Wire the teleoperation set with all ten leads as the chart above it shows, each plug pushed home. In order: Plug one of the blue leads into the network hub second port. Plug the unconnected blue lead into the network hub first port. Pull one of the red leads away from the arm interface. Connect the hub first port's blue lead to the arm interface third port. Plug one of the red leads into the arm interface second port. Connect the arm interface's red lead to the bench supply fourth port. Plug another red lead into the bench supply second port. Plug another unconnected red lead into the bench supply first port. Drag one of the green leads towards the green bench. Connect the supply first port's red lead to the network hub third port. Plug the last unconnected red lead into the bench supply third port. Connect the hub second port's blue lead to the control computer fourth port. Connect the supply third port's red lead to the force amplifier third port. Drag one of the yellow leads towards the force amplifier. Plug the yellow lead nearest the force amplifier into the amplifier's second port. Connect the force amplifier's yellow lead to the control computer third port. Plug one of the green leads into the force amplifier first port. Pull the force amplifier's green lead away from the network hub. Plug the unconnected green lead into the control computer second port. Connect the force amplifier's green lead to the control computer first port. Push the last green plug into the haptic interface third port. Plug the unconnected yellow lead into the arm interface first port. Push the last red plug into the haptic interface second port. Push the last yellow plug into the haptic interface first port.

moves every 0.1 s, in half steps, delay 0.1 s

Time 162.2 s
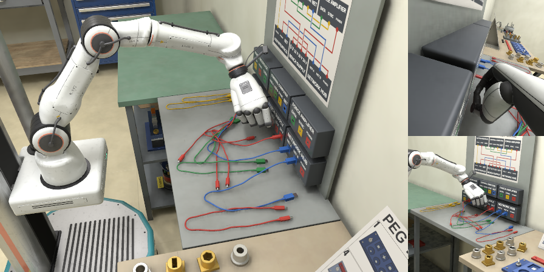C538 R548680495537593505512501401000t524559652i527573654m509564590r486560581l469559573e422596489

Rt500495502i499505502m500501496r500501497l499501498
R499498498i499504502m500500502r500501501l500500501
Rt500497501m500498506r500499504l501499504
Rt500503498i500497498m500498507r500498503l501499502
Rt500501499i499499499m500499507r500497504l500499502
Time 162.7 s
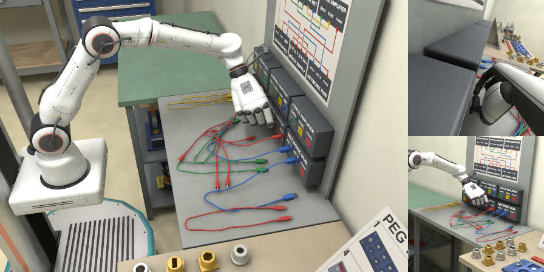C538 R549680495537593505512501401000t524554653i528578656m509564589r486561580l468559572e422596489

Rt500495501i498506500m500500509r500498509l501497508
Rt500490503i498511502m500500509r500499508l501498506
Rt500491502i498510501m500501506r500499505
Rt500496501m500500503r499500503l501500502
Rm500500503r499500503
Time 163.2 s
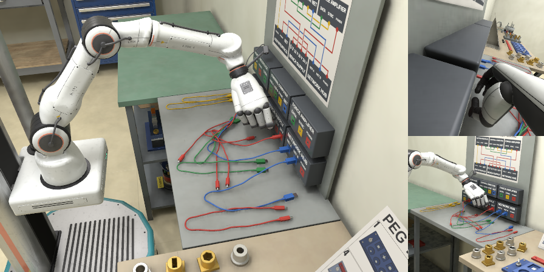C538 R549680495537593505512501401006t524547654i526586657m509563602r486557589l469556580e422596489

Rl500500502
Rm500499502r500500503l500500503
R497498499
Rt500501500
R492494497l501499501
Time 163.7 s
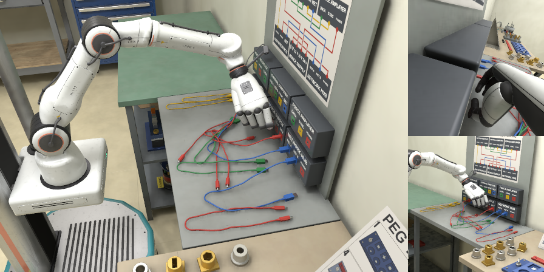C538 R549680495537593505512501401007t524546655i525588656m509562605r486557594l469556584e422596489

R485490496
R473484494
R462480492
R459478491
R464482492
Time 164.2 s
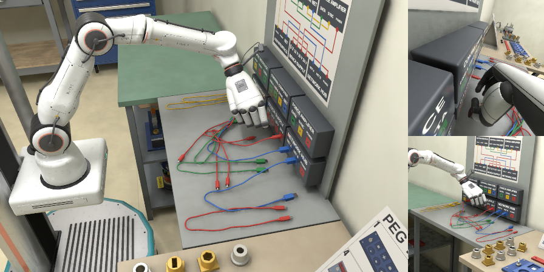C538 R544677494538592505513501401006t524547654i525588656m509562605r486557594l470555584e417592488

R478490494
hold
hold
hold
R472486490t500501500
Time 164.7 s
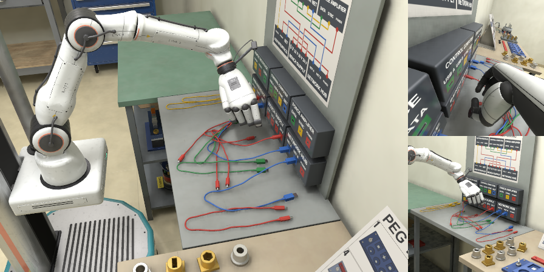C538 R539675493537593505513501401006t524547654i525588656m509562605r486557594l470555584e413590487

R449478483501496497500r500500499
R450480480501486493500t501505498i501496498m500500497r500500496l500501497
R467494479501474493500t501500500i500501500m499500500r500500499l500501500
R476504480502470490500t501504498i501497498m500500498r500500498l500500499
R477510482504470489500t500498501i500502501m500500502r500500502l501500502
